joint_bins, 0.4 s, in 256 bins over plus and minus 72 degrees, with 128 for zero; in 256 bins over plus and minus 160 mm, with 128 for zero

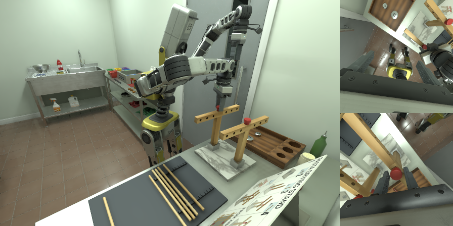R joints 118 21 -100 101 -65 86 36, 386 -36 281, 0 0 -100, -65 76 0, 37. L joints 157 22 -126 79 -32 102 -137, 380 136 500, 0 0 -100, 0 -100 0, 110. Torso joints 480. Base. Camera 604 -780 602, -52 73 -44, 81 58 0

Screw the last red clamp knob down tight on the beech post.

120 129 138 128 122 135 46 86 128 128 128 128 128 128 128 255 128 128 128 128
